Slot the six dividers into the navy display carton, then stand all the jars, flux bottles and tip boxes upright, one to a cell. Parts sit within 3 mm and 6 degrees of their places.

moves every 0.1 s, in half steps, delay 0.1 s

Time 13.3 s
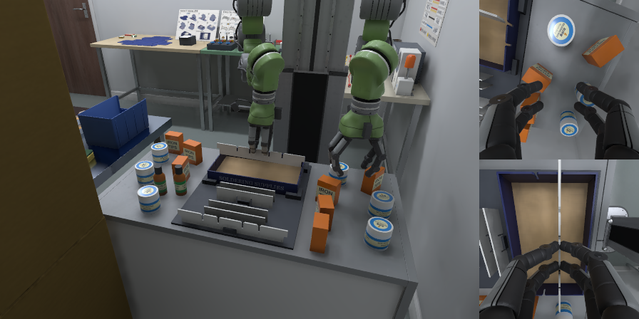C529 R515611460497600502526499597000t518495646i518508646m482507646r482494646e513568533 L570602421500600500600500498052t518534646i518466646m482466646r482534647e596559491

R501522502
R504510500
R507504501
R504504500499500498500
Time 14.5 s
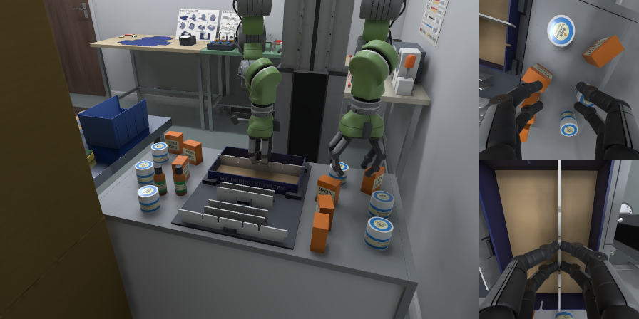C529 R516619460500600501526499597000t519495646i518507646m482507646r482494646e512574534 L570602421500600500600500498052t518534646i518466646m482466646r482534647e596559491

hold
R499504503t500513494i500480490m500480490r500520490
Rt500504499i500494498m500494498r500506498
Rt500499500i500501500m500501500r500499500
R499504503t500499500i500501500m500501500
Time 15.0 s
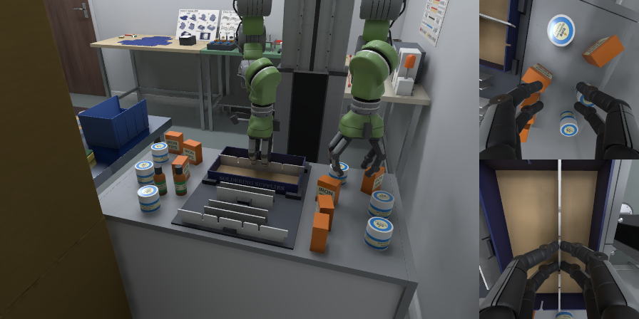C529 R515619459500600501526499597000t519494646i518508646m482507647r482493647e512574534 L570602421500600500600500498052t518534646i518466646m482466646r482534647e596560491

Rt500498499i500501499m500501499r500499499
R499500503t500498500i500502500m500502500r500498500
R501490502t500494500i500506500m500506500r500494500
R501482502r500494500
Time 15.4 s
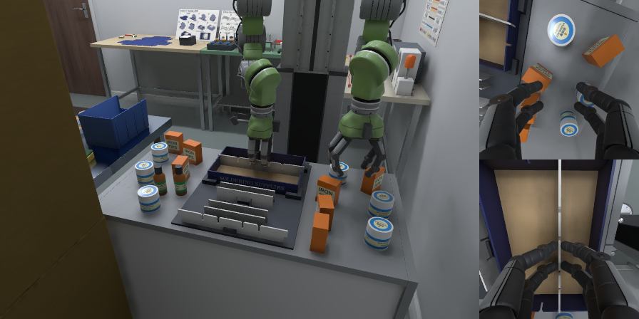C529 R515620460500600501526499597004t519491646i518511646m482510646r482491646e512575534 L570603420500600500600500498052t518534646i518466646m482466646r482534647e596560491

R501476502t500495500
R501476502i500501500
R497478493i500500501
R494484481t500501501i500499501m500499500r500501501
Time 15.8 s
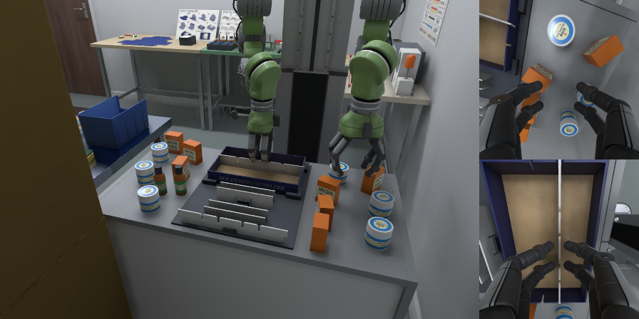C529 R515615459500600501526499597014t519485646i518515646m482515647r482485646e512573534 L570602421500600500600500498052t518534646i518466646m482466646r482534647e596559491

R487488457t500502499i500497499m500495498r500504499
R480490437t500501500i500499500m500499500r500501500
R474494413498502501500
R469496398m500502501
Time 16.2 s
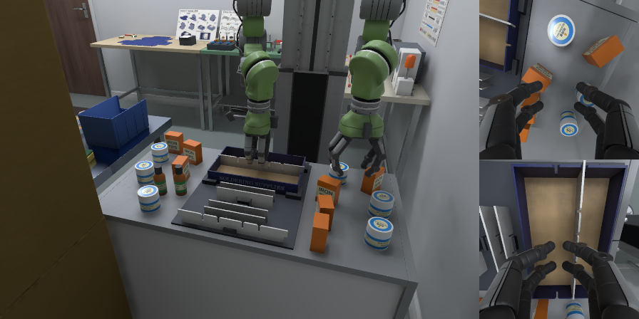C529 R512613449500600501526499597012t519487646i518514646m482513646r482487646e512570525 L570602421500600500600500498052t518534646i518466646m482466646r482534647e596560491

R466498386
R464498380496502500500
R463498379
R463498379
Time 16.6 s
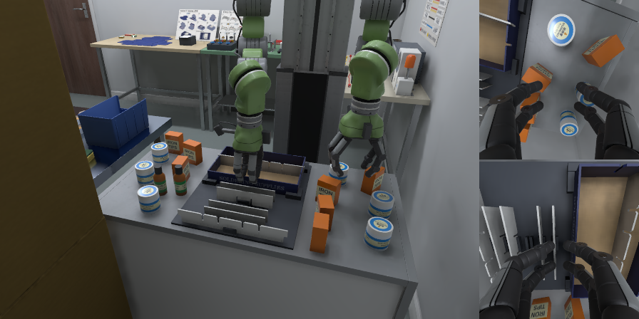C529 R505613426500600502527498596012t519486646i518514647m482514647r482487646e510566504 L570603420500600500600500498052t518534646i518466646m482466646r482534647e596560491

R464500382494502501500
R466500390
R472500409
R479498430
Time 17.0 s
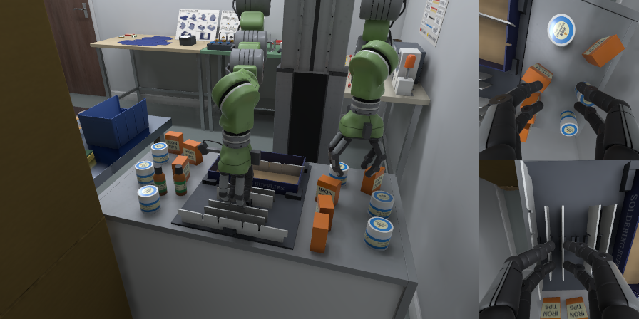C529 R498614402500600501528499596012t519486646i518514647m482514647r482487646e506555481 L570602420500600500600500498052t518534646i518466646m482466646r482534647e596560491

R487500456
R493500475
R497502493
R500504500
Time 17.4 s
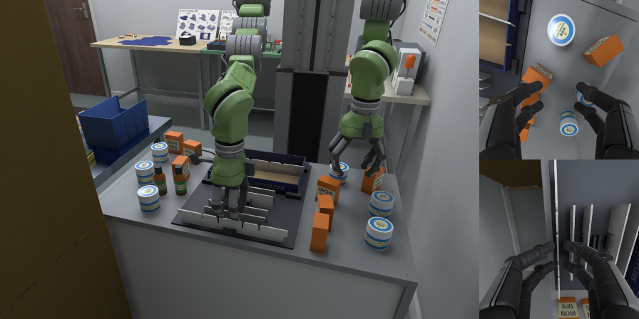C529 R496614393500600500528500596012t519486646i518514647m482514647r482487646e504544471 L570602420500600500600500498052t518534646i518466646m482466646r482534647e596560491

hold
hold
hold
R497504503498500501500
R498512505e499498503
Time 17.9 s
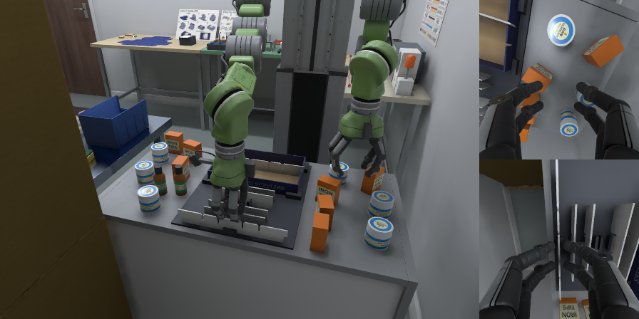C529 R496615393500600499528501596012t519486646i518514647m482514647r482487646e504544471 L570603420500600500600500498052t518534646i518466646m482466646r482534647e596559491

R498522505
R500524504t500502500i500497500m500497500r500502500
R500520504t500504500i500495500m500495500r500504500
R501510502t500504500i500495500m500495500r500505500
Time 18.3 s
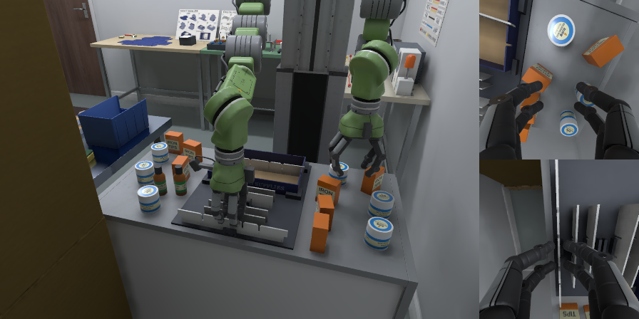C529 R495619393500600499528501596011t519487646i518514647m482513647r482487646e504544471 L570602421500600500600500498052t518534646i518466646m482466646r482534647e596559491

R500504504t500504500i500495500m500495500r500505500
Rt500504500i500495500m500495500r500505500
R500498504t500504500i500495500m500495500r500505500
R500496504t500503498i500494497m500494497r500506497
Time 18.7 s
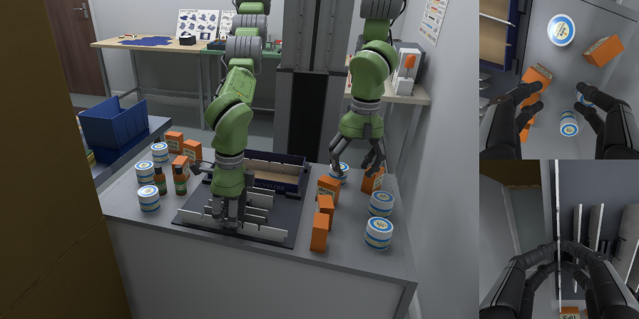C529 R495620393500600499528502596001t519492647i518509647m482508647r482491647e504545471 L570603420500600500600500498052t518534646i518466646m482466646r482534647e596559491

R500488504t500510494i500483490m500483490r500516491
R500474504t500517490i500474484m500473483r500526484
R500462504t500519490i500473484m500472483r500528484
R501456506r500527484
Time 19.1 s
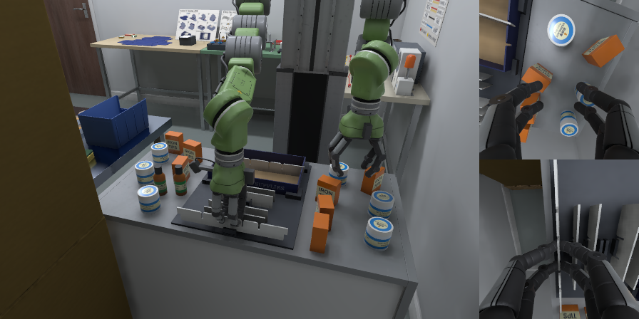C529 R495618393500600498528502596000t519493646i518506646m482506646r482493646e504545471 L570603420500600500600500498052t518534646i518466646m482466646r482534647e596559491

R505458515
R508460527
R514470551
R520478572
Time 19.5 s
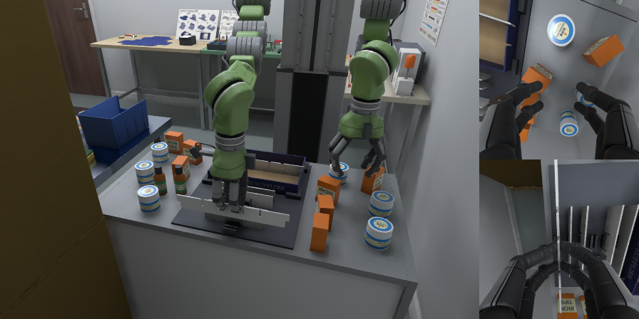C529 R496610396500600498528502596000t519493646i518506646m482506646r482493646e504546474 L570603420500600500600500498052t518534646i518466646m482466646r482534647e596559491

R527488598
R532492615503500501500
R537496626
R540500631
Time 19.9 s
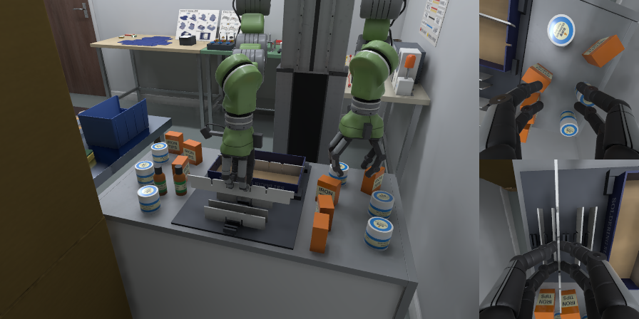C529 R501607413499600497528503596000t519493646i518506646m482506646r482493646e507558491 L570603420500600500600500498052t518534646i518466646m482466646r482534647e596559491

R536504629506500499500
R535506622
R530506601
R522506578505500502500
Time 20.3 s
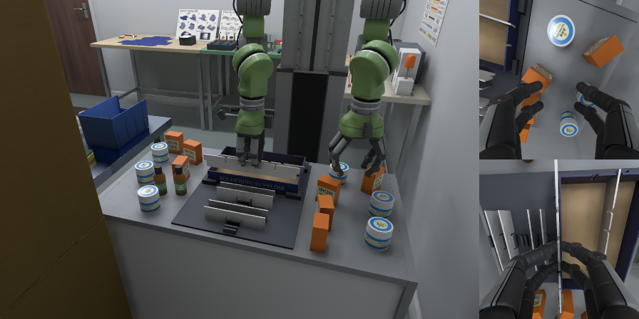C529 R509607439499600498528503596000t519493646i518506646m482506646r482493646e511565514 L570602421500600500600500498052t518534646i518466646m482466646r482534647e596559491

R514506551
R509506529
R503506512
R501508506
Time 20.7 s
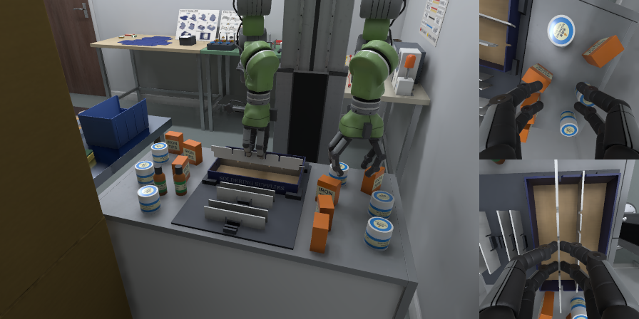C529 R512608450498600499528502596000t519493646i518506646m482506646r482493646e512567525 L570602421500600500600500498052t518534646i518466646m482466646r482534647e596559491

R499504503502500499500
hold
R501498502
hold
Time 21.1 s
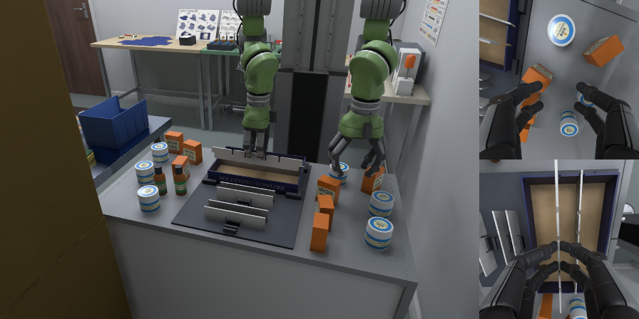C529 R512609451498600500528500596000t519493646i518506646m482506646r482493646e512567525 L570602421500600500600500498052t518534646i518466646m482466646r482534647e596559491

hold
hold
hold
R503502501
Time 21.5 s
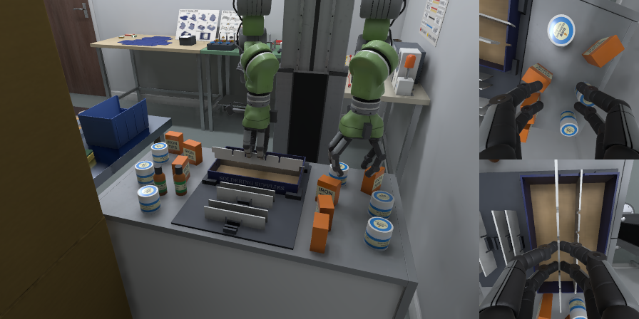C529 R512609451498600500528500596000t519493646i518506646m482506646r482493646e512567525 L570602421500600500600500498052t518534646i518466646m482466646r482534647e596559491

R503506501501500502500
R503518503
R501528502
R501530502
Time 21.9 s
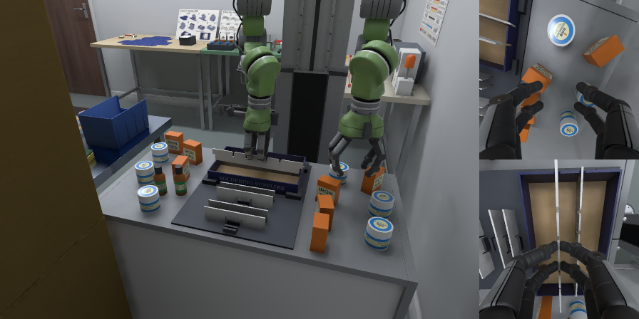C529 R512611451498600501528500596000t519493646i518506646m482506646r482493646e512568525 L570602421500600500600500498052t518534646i518466646m482466646r482534647e596559491

R501522502
R505512502
R506506499
R504504500497500499500
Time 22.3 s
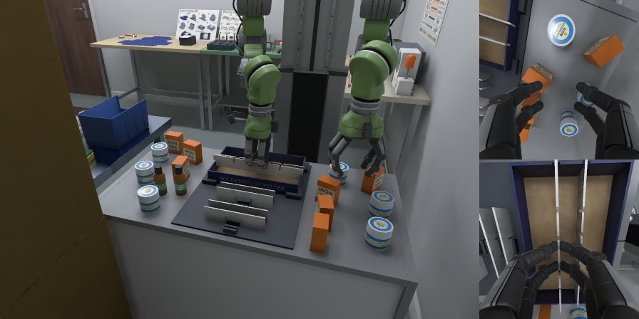C529 R513616450498600501528500596000t519493646i518506646m482506646r482493646e512571525 L570602421500600500600500498052t518534646i518466646m482466646r482534647e596559491

R501508502498500496500
R499516503498500495500
R498518501
R499518503
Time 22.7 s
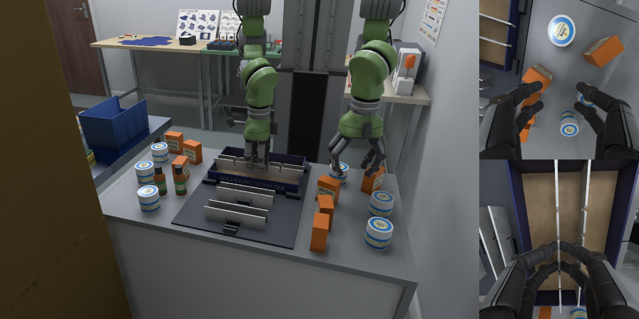C529 R513618450500600499528500596000t519493646i518506646m482506646r482493646e512572526 L570602421500600500600500498052t518534646i518466646m482466646r482534647e596559491

R499512503500500500500
R499508503
hold
hold
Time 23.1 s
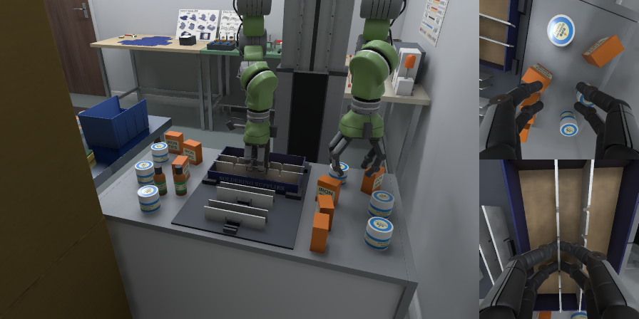C529 R513620450500600499528501596000t519493646i518506646m482506646r482493646e512574526 L570602421500600500600500498052t518534646i518466646m482466646r482534647e596559491

hold
Rt500514493i500480489m500479489r500521488
Rt500505498i500493497m500493497r500508497
Rt500499500i500501500m500501500r500499500
Rt500499500m500501500r500499500
Rt500498500i500501500m500501500r500498500
R500500504t500498500i500502500m500502500r500498500
R499490503t500495500i500506500m500506500r500495500
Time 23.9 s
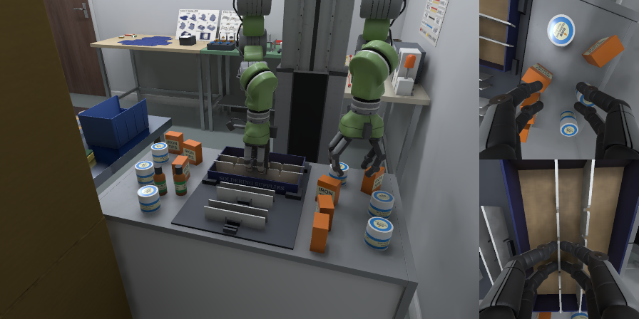C529 R513620450500600500528500596002t519491646i518509646m482509646r482491646e512574526 L570603421500600500600500498052t518534646i518466646m482466646r482534647e596559491

R501482502t500495500r500495500
R501476502
R501474502
R496476495
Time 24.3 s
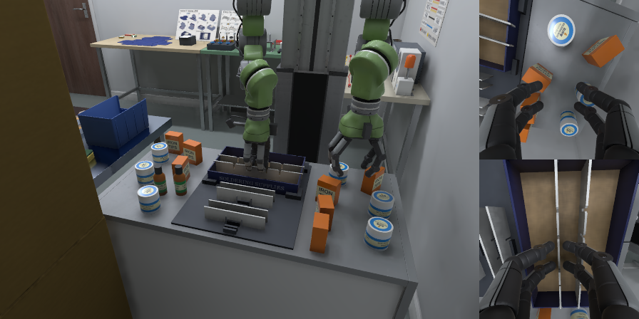C529 R513618450500600500528500596012t519486646i518514646m482514646r482486646e512573526 L570602421500600500600500498052t518534646i518466646m482466646r482534647e596559491

R491480484t500499500
R482486469t500503499i500495498m500495498r500505498
R474492452t500501500i500499500m500499500r500501500
R465498437t500502500i500497499m500496499r500503499
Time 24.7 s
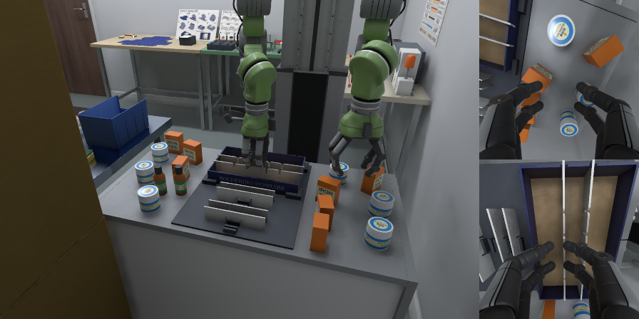C529 R511613447500600500528500596012t519486646i518513646m482514646r482487646e511570522 L570602421500600500600500498052t518534646i518466646m482466646r482534647e596559491

R458498427t500505498i500492497m500492497r500508497
R461500434t500499501i500502501m500502501r500498501
R471500450
R482502471
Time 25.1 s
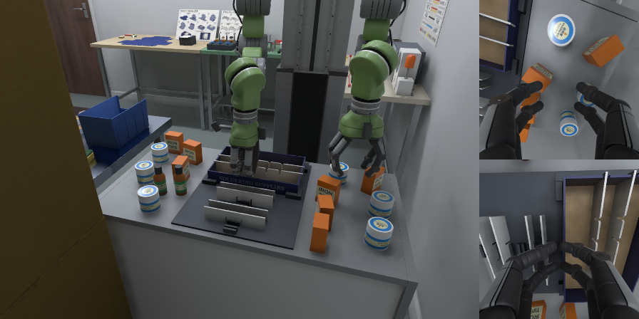C529 R503614433501600501528499596003t519489645i518508644m482508644r482492644e509567508 L570603420500600500600500498052t518534646i518466646m482466646r482534647e596559491

R491500484
R496502495
R499504498
R500504500
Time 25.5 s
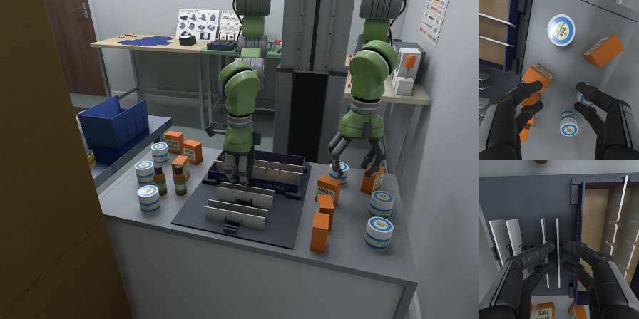C529 R501614429500600500528500596012t519486647i518514646m482514647r482486647e508566504 L570602421500600500600500498052t518534646i518466646m482466646r482534647e596559491

hold
hold
hold
R499504503
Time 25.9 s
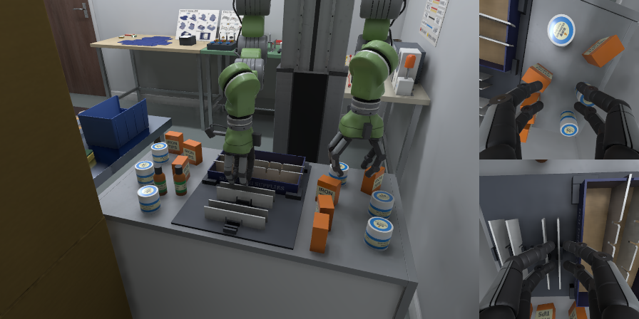C529 R501615428500600500528500596012t519486647i518514646m482514647r482486647e508566504 L570603420500600500600500498052t518534646i518466646m482466646r482534647e596559491

R499512503
R501520502
R501524502t500503500i500497500m500497500r500503500
R501520502t500505500i500495500m500495500r500505500
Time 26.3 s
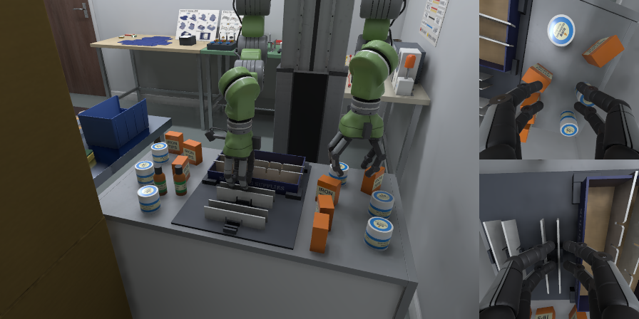C529 R501618428500600500528500596012t519486647i518514647m482514647r482486647e508568505 L570602421500600500600500498052t518534646i518466646m482466646r482534647e596559491

R499514503t500505500i500495500m500495500r500505500
Rt500505500i500495500m500495500r500505500
Rt500505500i500495500m500495500r500505500
R502498504t500501499i500499499m500498499r500501499
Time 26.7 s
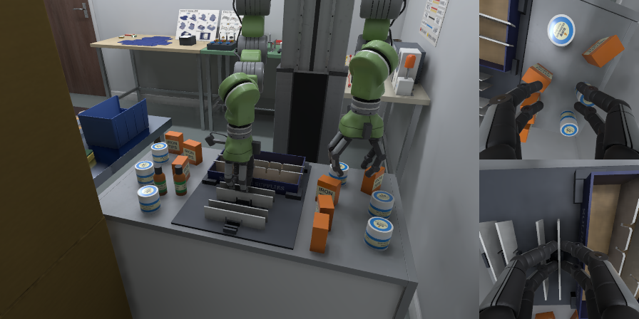C529 R500620428500600500528500596001t519492647i518509647m482509647r482491647e507569505 L570602421500600500600500498052t518534646i518466646m482466646r482534647e596559491

R502498504t500508496i500488494m500488494r500511494
R501490502t500515492i500478488m500478488r500522488
R501480502t500520489i500472483m500472483r500528483
R501472502t500519489m500473484r500527484
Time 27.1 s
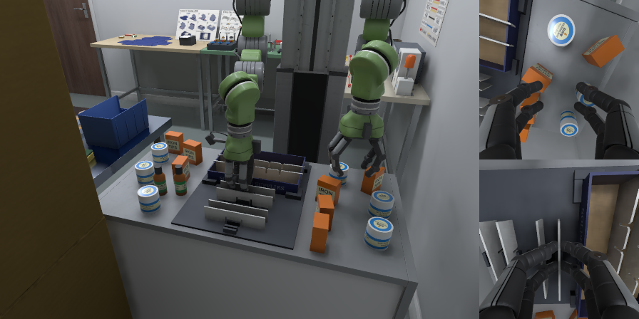C529 R501619428500600500528500596000t519494646i518507646m482507646r482493646e508569505 L570603421500600500600500498052t518534646i518466646m482466646r482534647e596559491

R501466502i500473484
R504464505501506502500t500518490
R509464511501516502500
R521466521502530499500
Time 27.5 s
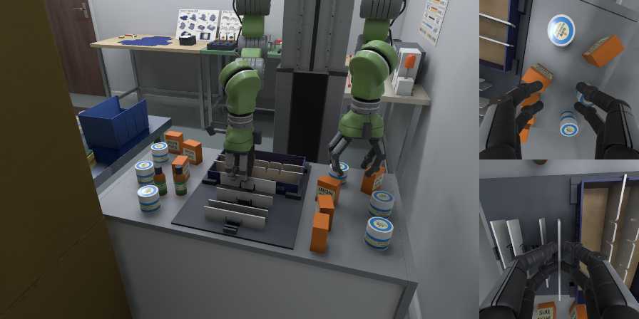C529 R501613429500600500531500595000t519494646i518507646m482506646r482494646e508566505 L570602421500600500600500498052t518534646i518466646m482466646r482534647e596559491

R531468530502544499500
R543476538502560499500
R550484543502570499500e518506529
R556492547502578499500
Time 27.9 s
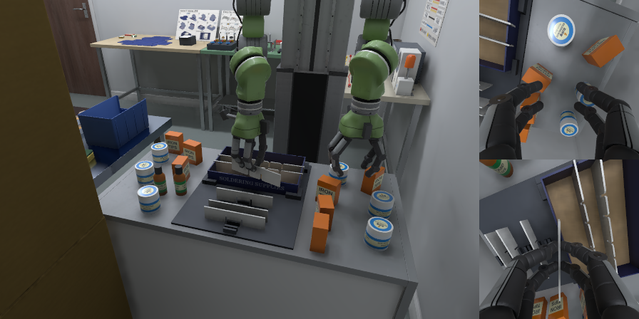C529 R508607435500600500561500579000t519494646i518507646m482506646r482494646e510566508 L570602421500600500600500498052t518534646i518466646m482466646r482534647e596559491

R558494551502584499500
R559500552504586500500
R558500551504584500500
R557504549503582501500
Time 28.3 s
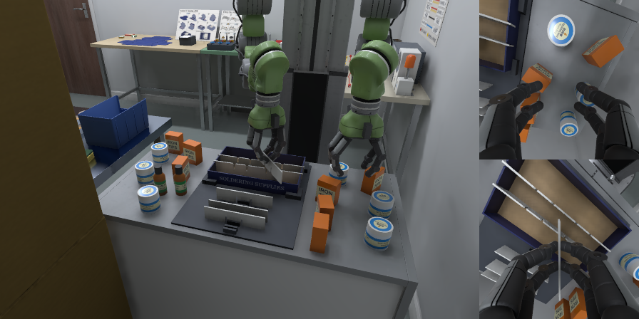C529 R520606445500600501595500532000t519494646i518507646m482506646r482494646e514569516 L570602421500600500600500498052t518534646i518466646m482466646r482534647e596559491

R552504547502576499500
R544504539502564499500
R534504531502550499500
R522504521502532499500
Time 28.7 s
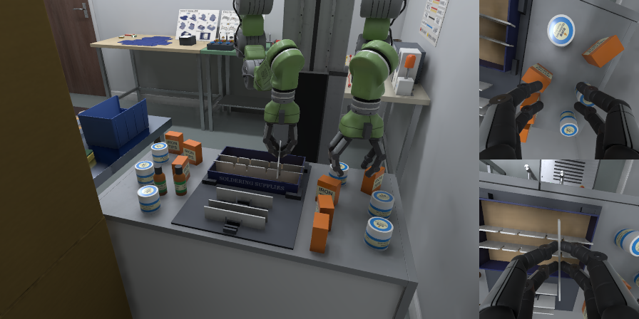C529 R529607453500600501599500483000t519494646i518507646m482506646r482494646e516571523 L570602421500600500600500498052t518534646i518466646m482466646r482534647e596559491

R512504512502518499500
R505504506
R502506504
hold
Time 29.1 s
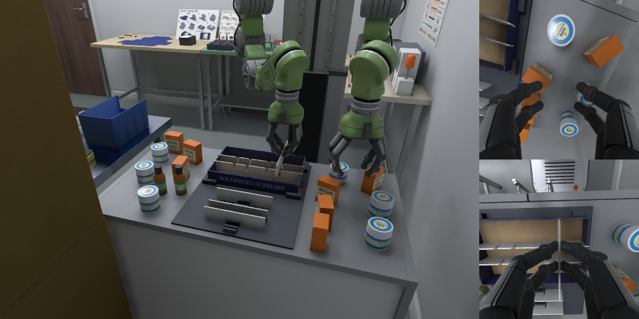C529 R532608455501600502596500472000t519494646i518507646m482506646r482494646e516572525 L570603420500600500600500498052t518534646i518466646m482466646r482534647e596559491

hold
hold
R498502501504498498500
R497504499507496497500
R497508499
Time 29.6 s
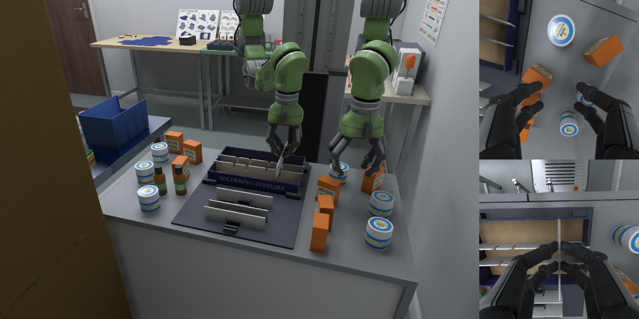C529 R532609455501600504596500473000t519494646i518507646m482506646r482494646e516572525 L570602421500600500600500498052t518534646i518466646m482466646r482534647e596559491

R498512501
R499510498e499500498
R498504495
R499504498496500500500
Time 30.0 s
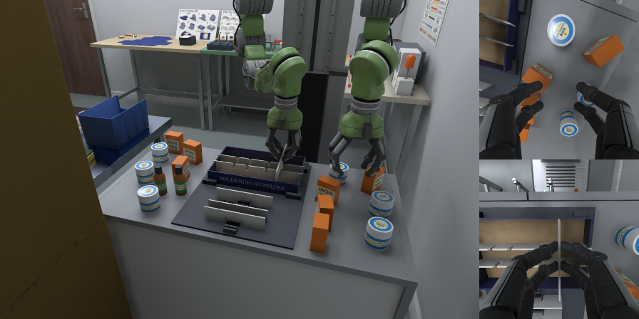C529 R531611454502600506596500473000t519494646i518507646m482506646r482494646e516572523 L570602420500600500600500498052t518534646i518466646m482466646r482534647e596559491

R500512504492500501500e498516514
R501520506490500502500e497518519
R501526506e499518518
R501532506
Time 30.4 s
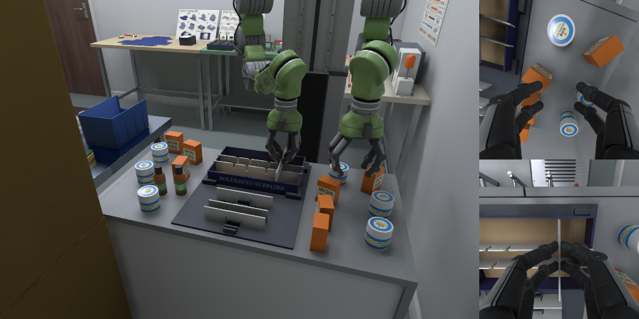C529 R531614454501600501596499473000t519494646i518507646m482506646r482494646e516574526 L570603421500600500600500498052t518534646i518466646m482466646r482534647e596559491

R502530504498500501500
R501524502
R501518502
hold
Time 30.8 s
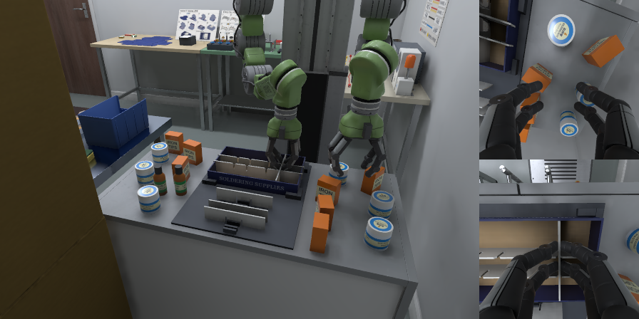C529 R531620455500600500596500473000t519494646i518507646m482506646r482494646e516577527 L570602420500600500600500498052t518534646i518466646m482466646r482534647e596559491

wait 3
Rt500509496i500485493m500486493r500514494
R499502503t499500500i500499500m500499500r500501500
Rt500499500i500501500m500501500r500499500
Rt500499500i500501500m500501500r500499500
Rt500498499i500502499m500502499r500499499
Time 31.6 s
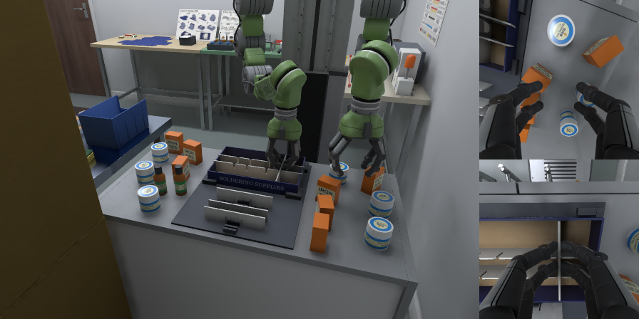C529 R531620455501600500596499473000t518492646i518509646m482508647r482492646e516578527 L570602421500600500600500498052t518534646i518466646m482466646r482534647e596559491

R499500503t500498500i500502500m500502500r500498500
R499490503t500494500i500506500m500506500r500494500
R502482504
R502474504i500503500
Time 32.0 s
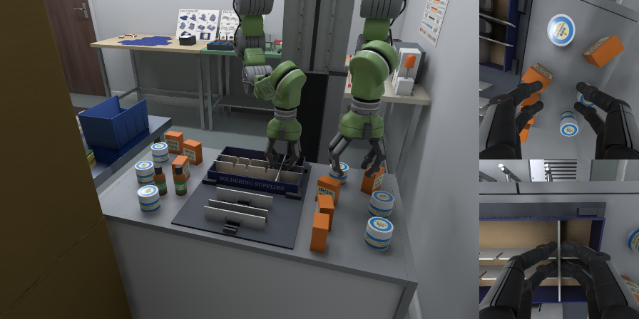C529 R531620455501600500596500473006t518489646i518512646m482511646r482489646e516578528 L570603420500600500600500498052t518534646i518466646m482466646r482534647e596559491

R498474501500498500500
R493476494500492500500
R486482489500482500500t500499500i500501500
R473486475500464500500t500503500i500496499m500495499r500504499
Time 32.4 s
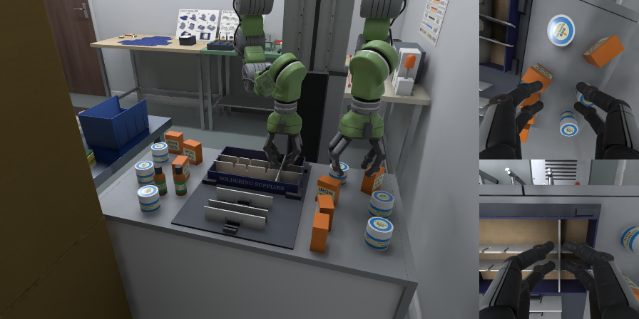C529 R531615454501600500597499476013t518486646i518515646m482515646r482485646e516575527 L570602421500600500600500498052t518534646i518466646m482466646r482534647e596559491

R460490461500446500500t500501500i500499500m500499500r500501500
R448494447500428500500t500503499i500496499m500496499r500504499
R437496438498414501500t500499501i500501501m500502501r500499501
R429498431498404501500
